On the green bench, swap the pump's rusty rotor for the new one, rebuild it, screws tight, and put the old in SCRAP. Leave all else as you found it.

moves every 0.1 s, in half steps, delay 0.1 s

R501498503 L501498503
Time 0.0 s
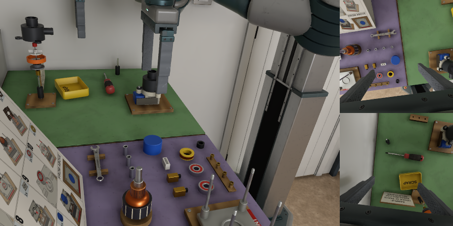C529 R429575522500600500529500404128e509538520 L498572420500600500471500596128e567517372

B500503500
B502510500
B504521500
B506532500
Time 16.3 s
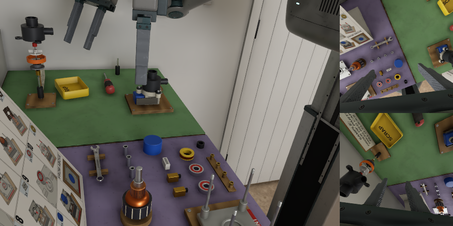C529 R441571470474587459592510463054e514546552 L492566417500600500497500600128e522487339

R534544549495576459500
R531542550495576461500
R531542550497578462500e523526503
R530542552497578462500
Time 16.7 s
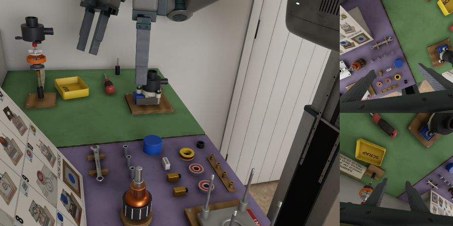C529 R446578477479591465570489429054e518549554 L492566417500600500497500600128e522487339

R528542553498578464500
R525542554499580465500
R522542555501580468500
R520542556502580468500
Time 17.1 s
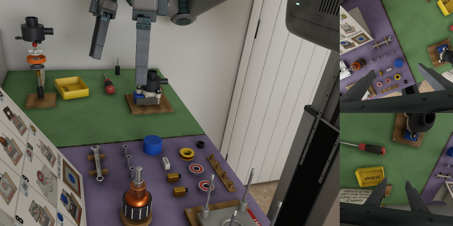C529 R450585486484594471531477408054e522552555 L492566417500600500497500600128e522487338

R519542558504580469500
R517542557503582471500e513508505
R515542558505582472500e512498514
R514542560506582474500e510496513
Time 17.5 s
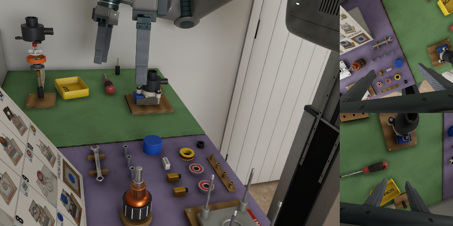C529 R452592495489597478485476404054e526555556 L492566417500600500497500600128e522487338

R510540563508582475500
R510540563507584477500e507498509
R509540562509584480500e505492513
R506540563510584480500e504494510
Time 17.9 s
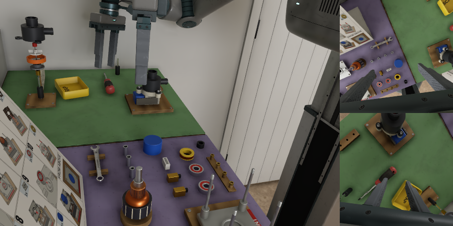C529 R454599504495599484442484420054e528555558 L492566417500600500497500600128e522487338

R504538562511580483500
R501536559511574485500
R501528548509562489500
R502522538508548492500
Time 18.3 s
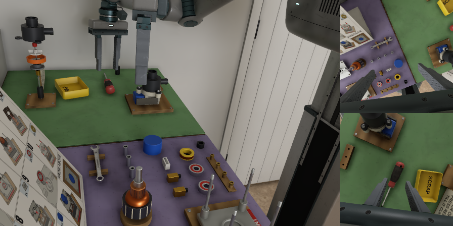C529 R455606514499600491412495452054e529554560 L492566417500600500497500600128e522487338

R503512523504530495500
hold
hold
hold
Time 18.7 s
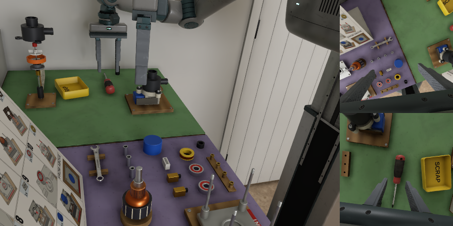C529 R455609519502600493404500472054e530556559 L492566417500600500497500600128e522487338

hold
hold
R502496496
hold
R502496496
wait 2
R499512497503498499500
R499528497
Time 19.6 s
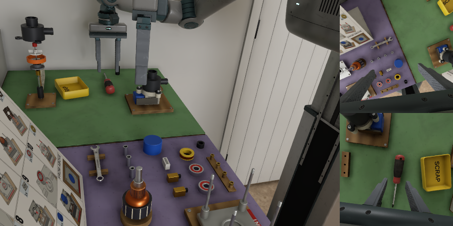C529 R454609519502600494404500472054e530556559 L492566417500600500497500600128e522487338

R499548497
R501560498
R502556501
R502544501
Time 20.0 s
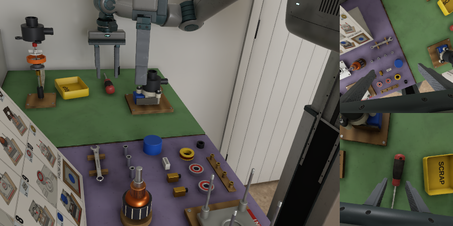C529 R454616519502600495404501471054e530557557 L492566417500600500497500600128e522487338

R501530498
R503522499
hold
hold
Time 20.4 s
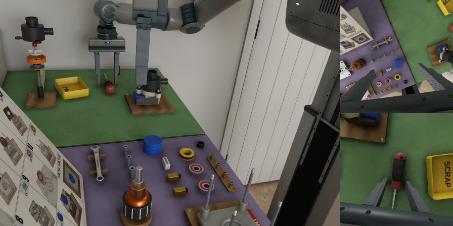C529 R454622519502600495404501471054e531560556 L492566417500600500497500600128e522487338

hold
hold
R503498499500498500460
R503498499500498500460
R503498499500500500460
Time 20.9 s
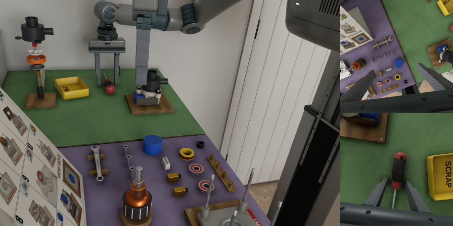C529 R454622519502600495404501471052e531560556 L492566417500600500497500600128e522487338

R501496498499500502474
hold
hold
R503496499
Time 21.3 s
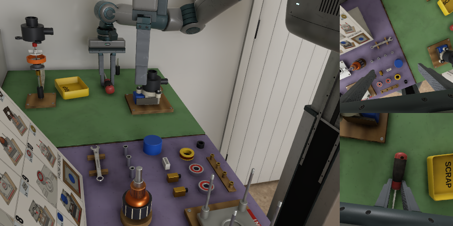C529 R454622519502600494404500471026e531560556 L492566417500600500497500600128e522487338

hold
hold
R503480499
R503462497
R504434486494502500500
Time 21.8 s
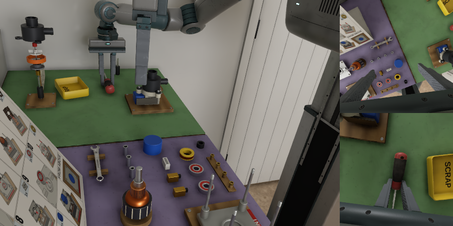C529 R454621519502600494404500471026e531560556 L492566417500600500497500600128e522487338

R504416469484504498500
R506410440467506497500
R505410415452508495500
R507416396441510495500
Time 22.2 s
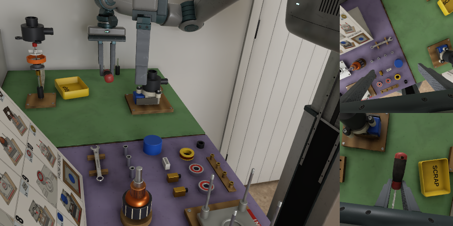C529 R454610514502599484404498473026e530558557 L492566417500600500497500600128e522487338

R507422390437510495500
R508428388435510494500
R507434390434510492500
R507440390435510490500
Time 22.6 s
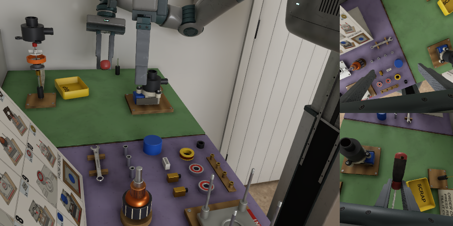C529 R454598497503588453402492480026e531561554 L492566417500600500497500600128e522487338

R507446390435510490500 L500498500500500500460
R507452390435510490500 L489494511500500500460
R508456393435508490500 L474490526500500500460
R507462395436508488500 L449482548500500500468
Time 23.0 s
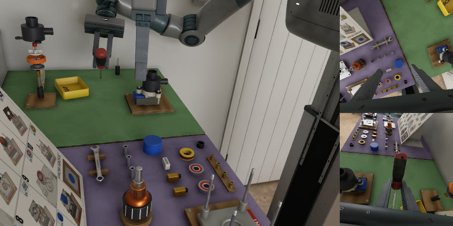C529 R455590480503566425401492488026e533569546 L491566418501600500497500600083e522487339

R507468396436506488500 L428476569
R506476398436506488500 L408472585
R505482400436504488500 L400470595
R507488405438504487500 L395468599e471496646
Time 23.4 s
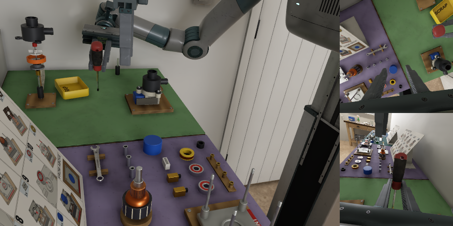C529 R455585464504536407400495494026e536578534 L479563428501600500497500600056e518487351

R506492414444504488500 L394466599e477496657
R506496429454502490500 L400470593e488494658
R505498446466502492500 L411480582
R505498467 L435496562
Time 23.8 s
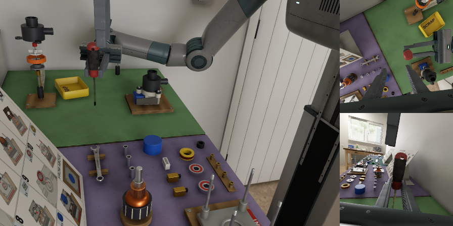C529 R455585451504507400400499496026e538584520 L463558444502600500497500600056e515486374

R502496484490502498500 L458510539
R503496493 L481514518
R504498495 L493510506
hold
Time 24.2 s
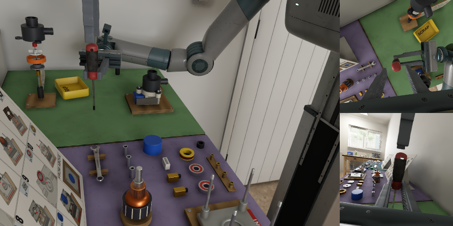C529 R455585448503500400400500497026e539586515 L456560451501600500497500600056e515488389

hold
hold
hold
hold
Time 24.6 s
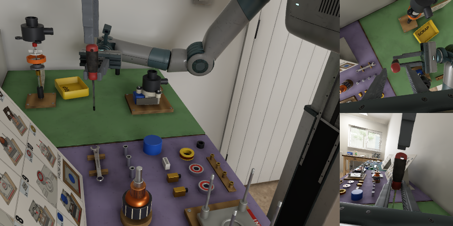C529 R456585448503500400400500497026e539587515 L455560451501600500497500600056e515488390

hold
R503496497 L504496495
R503496493499498502500 L504496491 B499498500
R502496490 L503498488 B498496500
R502498486 L504498486 B498494500
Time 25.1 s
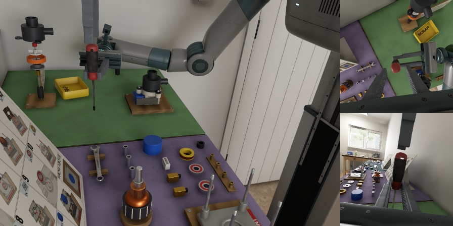C529 R456585448503500400400500497026e539587515 L455560451501600500497500600056e515488390

R502498484500500500500 L502498484 B498493500
R501498477 L503498477 B497491500
R501496472 L502498470 B496490500
R502496468 L502498468 B496489500
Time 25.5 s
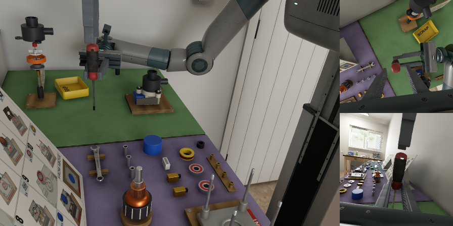C529 R455585449504500400400500496026e539587517 L455560451501600500497500600056e515488390

R503496467 L503496467 B495488500
R502498464 L502498464 B495487500
R501498461 L502498460 B494486500
R500496459 L503498458 B494485500
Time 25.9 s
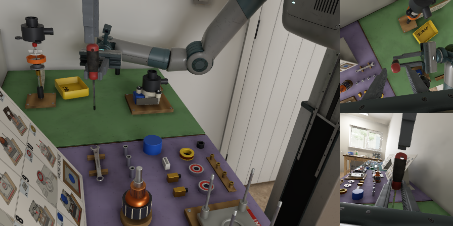C529 R456585449504500400400500496026e539587520 L455560452500600500497500600056e515488391

R499496456 L501498455 B494484500
R500496454 L501496455 B494484500
R500498454 L501498455 B494484500
R500498452 L500498452e504496465 B494484500
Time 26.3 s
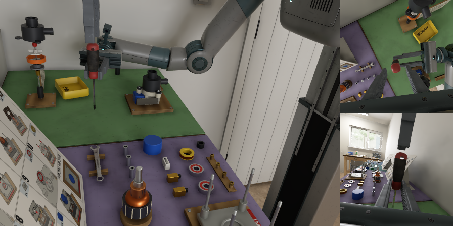C529 R456585449504500400400500496026e539587523 L456560452500600500497500600056e516488391

R502496453 L502498453 B494484501
R501496455 L500496452 B494484500
R501498455 L501498455 B494484500
R501498457 L501498455 B494484500
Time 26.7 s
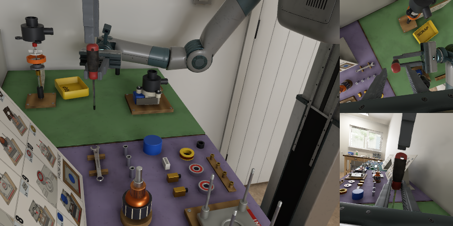C529 R456585449504500400400500496026e538587525 L455560452500600500497500600056e516487392

R499498456 L501498457 B494485500
R500498459 L501498457 B495486500
R501496461 L501496461 B495487500
R502498464 L502498464 B496488500
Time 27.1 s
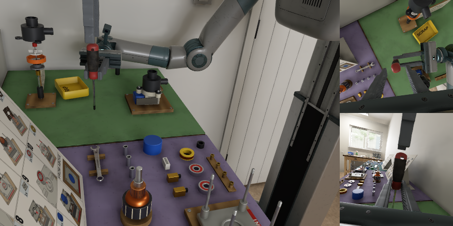C529 R456585449504500400400500496026e538587528 L455560452500600500497500600056e517487393

R502496468 L502498468 B496490500
R503496473 L503498471 B497491500
R502496475 L502498475 B497492500
R502496479 L503498477 B498493500
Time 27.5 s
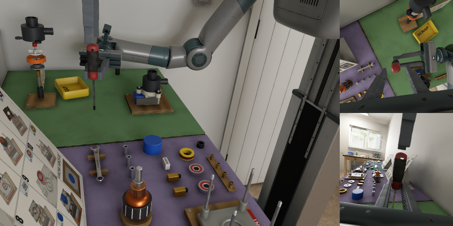C529 R456585449504500400400500496026e538587530 L455560452501600500497500600056e518487394

R501498483 L502498484 B498495500
L503498488
R501498492 B499499500
hold
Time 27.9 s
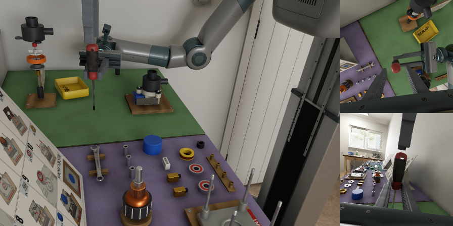C529 R455585448504500400400500496026e537587530 L455560451501600500497500600056e519487394

hold
hold
hold
L503518497
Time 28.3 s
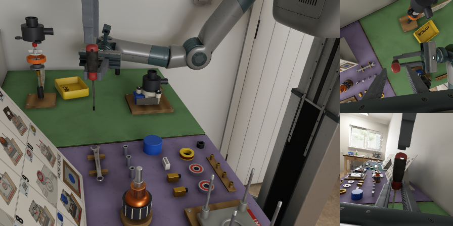C529 R455585448504500400400500496026e537586530 L455560451501600500497500600056e519487394

L503540497
L506570496
L506588496
L506586496
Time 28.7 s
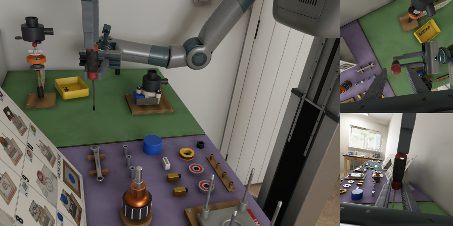C529 R455585448504500400400500496026e537586530 L455565451501600500497500600056e519491394

L503574497
L503552497
L505538498e498522510
L503522499
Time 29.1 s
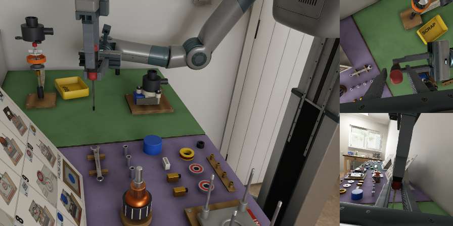C529 R455585448504500400400500496026e537586530 L456577450501600500497500600056e519499394

hold
hold
hold
L505498498500500500460
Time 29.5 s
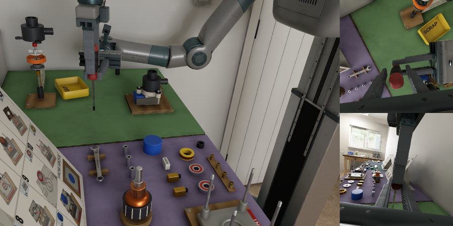C529 R455585448504500400400500496026e537586530 L456581450501600500497500600056e519500395

L505498498500500500460
L505498498500500500460
hold
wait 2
L503496499500500500460
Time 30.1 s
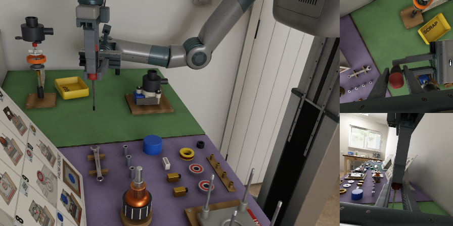C529 R455585448504500400400500496026e537586530 L456581450501600500497500600029e519500395

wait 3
L503498499
hold
hold
R503498497500500500524
hold
hold
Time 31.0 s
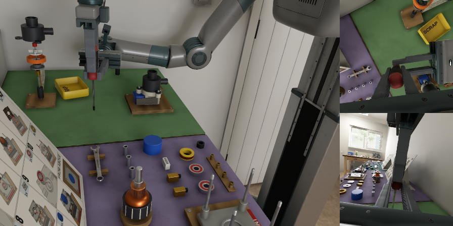C529 R455585448504500400400500496034e537586530 L456581450501600500497500600029e519500395

hold
R503498508
R503496525
R503496549
R502496572
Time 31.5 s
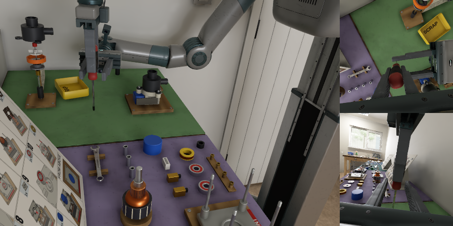C529 R455585449504500400400500496050e538586531 L456581450501600500497500600029e519500395

R504498580
R502498572
R503498551
hold
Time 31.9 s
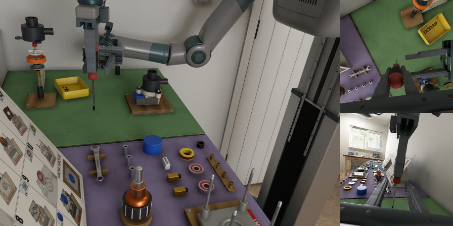C529 R456585460503500400400500497050e538586538 L456581450501600500497500600029e519500395

R504498510
hold
hold
R503496499
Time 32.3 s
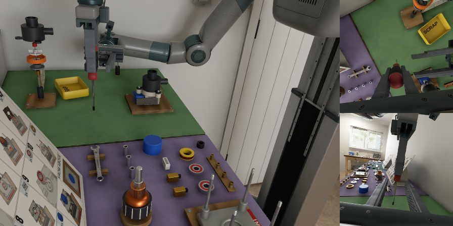C529 R456585464504500400400500496050e539586540 L456581450501600500497500600029e519500395

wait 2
L514494504501550503500
L524490510501598503500
L538484518501640503500e502492486
L548482525500656500500e504488486
